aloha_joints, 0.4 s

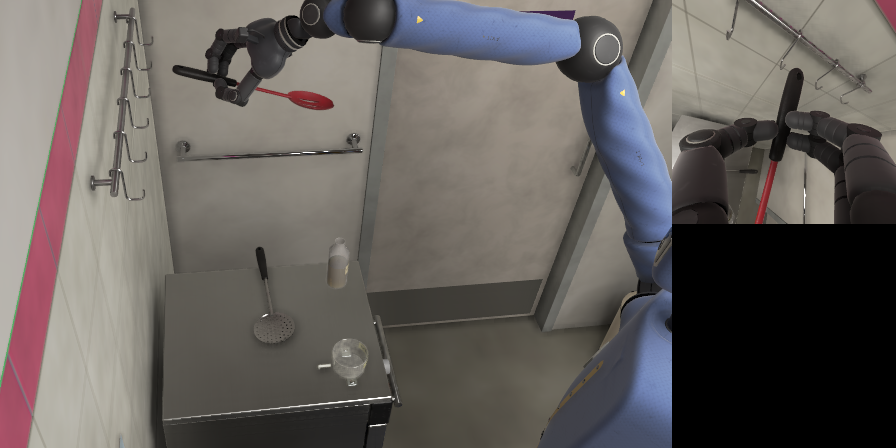R joints 146 2 -122 64 -47 26 -162, 976 164 720, 72 28 -63, 65 -57 49, 8, tips 0 -18 159, 15 11 158, -15 14 162. Torso joints 943. Camera 118 1038 1473, 39 -62 -68, -81 -58 6
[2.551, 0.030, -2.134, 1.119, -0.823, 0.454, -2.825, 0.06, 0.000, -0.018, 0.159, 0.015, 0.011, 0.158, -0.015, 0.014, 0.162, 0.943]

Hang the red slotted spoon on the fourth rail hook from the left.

[2.528, -0.030, -2.154, 1.012, -0.821, 0.485, -2.844, 0.00, 0.000, -0.007, 0.152, 0.015, 0.012, 0.161, -0.015, -0.007, 0.145, 0.943]
